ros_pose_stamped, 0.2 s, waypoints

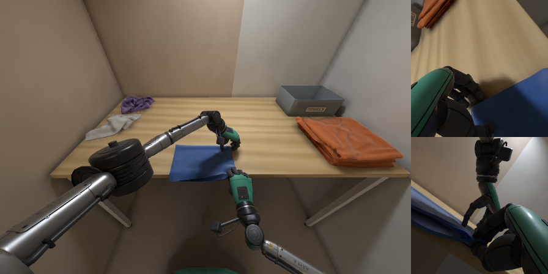R 458 -101 10, 79 6 -61, 61 6 79, 0, tips 17 47 121, 22 61 126, 5 57 126, -13 50 122, -28 52 109. L 607 -111 18, 10 6 -99, -18 98 4, 37, tips 15 -21 124, 21 -73 125, 4 -73 125, -13 -74 122, -28 -75 109. Base. Head 0 34. Camera 141 0 507, 75 0 -66, 0 -100 0
right_pose: {position: {x: 0.4577, y: -0.1012, z: 0.0103}, orientation: {x: 0.606, y: 0.662, z: 0.323, w: 0.301}}
right_gripper: {position: 0.0000}
right_thumb: {thumb_x: 0.0172, thumb_y: 0.0466, thumb_z: 0.1212}
right_index: {index_x: 0.0217, index_y: 0.0612, index_z: 0.1262}
right_middle: {middle_x: 0.0053, middle_y: 0.0570, middle_z: 0.1257}
right_ring: {ring_x: -0.0126, ring_y: 0.0497, ring_z: 0.1219}
right_little: {little_x: -0.0278, little_y: 0.0516, little_z: 0.1095}
left_pose: {position: {x: 0.6073, y: -0.1108, z: 0.0185}, orientation: {x: -0.091, y: 0.994, z: 0.025, w: 0.054}}
left_gripper: {position: 0.0372}
left_thumb: {thumb_x: 0.0147, thumb_y: -0.0209, thumb_z: 0.1242}
left_index: {index_x: 0.0207, index_y: -0.0730, index_z: 0.1253}
left_middle: {middle_x: 0.0042, middle_y: -0.0731, middle_z: 0.1253}
left_ring: {ring_x: -0.0127, ring_y: -0.0738, ring_z: 0.1217}
left_little: {little_x: -0.0276, little_y: -0.0753, little_z: 0.1091}
base: {forward: 0.0000, left: 0.0000, turn_left: 0.000}
head: {pan: 0.001, tilt: 0.602}

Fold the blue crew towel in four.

right_pose: {position: {x: 0.4574, y: -0.1010, z: 0.0067}, orientation: {x: 0.606, y: 0.664, z: 0.320, w: 0.299}}
right_thumb: {thumb_x: 0.0207, thumb_y: 0.0769, thumb_z: 0.1019}
right_index: {index_x: 0.0195, index_y: 0.0328, index_z: 0.1136}
right_middle: {middle_x: 0.0051, middle_y: 0.0433, middle_z: 0.1189}
right_ring: {ring_x: -0.0126, ring_y: 0.0496, ring_z: 0.1219}
left_pose: {position: {x: 0.6074, y: -0.1072, z: 0.0160}, orientation: {x: -0.091, y: 0.994, z: 0.024, w: 0.054}}
left_gripper: {position: 0.0274}
left_thumb: {thumb_x: 0.0147, thumb_y: -0.0253, thumb_z: 0.1242}
left_index: {index_x: 0.0207, index_y: -0.0686, index_z: 0.1253}
left_middle: {middle_x: 0.0042, middle_y: -0.0682, middle_z: 0.1253}
left_ring: {ring_x: -0.0127, ring_y: -0.0689, ring_z: 0.1217}
left_little: {little_x: -0.0276, little_y: -0.0704, little_z: 0.1091}
base: {forward: 0.0000, left: -0.0001, turn_left: 0.000}
head: {pan: 0.001, tilt: 0.600}
